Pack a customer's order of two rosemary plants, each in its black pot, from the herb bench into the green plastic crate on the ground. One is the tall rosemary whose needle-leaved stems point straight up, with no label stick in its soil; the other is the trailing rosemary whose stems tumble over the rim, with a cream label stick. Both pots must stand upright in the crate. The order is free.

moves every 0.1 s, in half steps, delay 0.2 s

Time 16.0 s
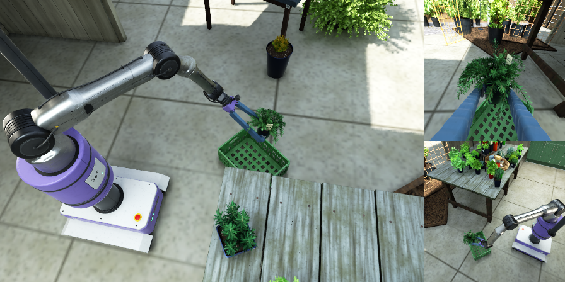C561 R547875468568569476469498405080e430707461

R453548495503482504500
R440544482504484506500
R433550477501486507500
R445562480500490504500
R466568488501494503500
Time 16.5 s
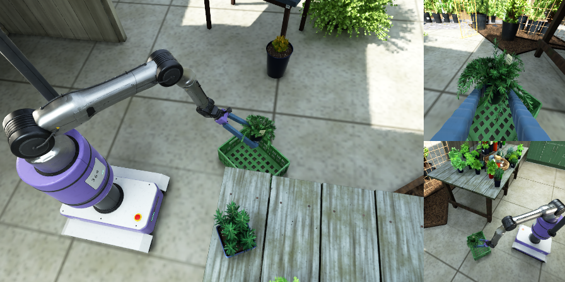C561 R535893468569571490486500401080e431716459

R483556494
R494532499
R498510499
hold
hold
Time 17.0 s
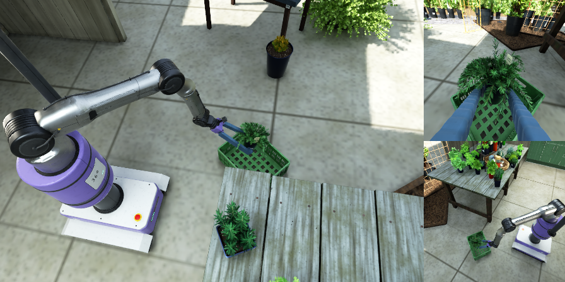C561 R528908466568573493490500401080e431727457

hold
R497506501499500502500
R498522504499500506500
R497546505501500512500
R497566507503500517500
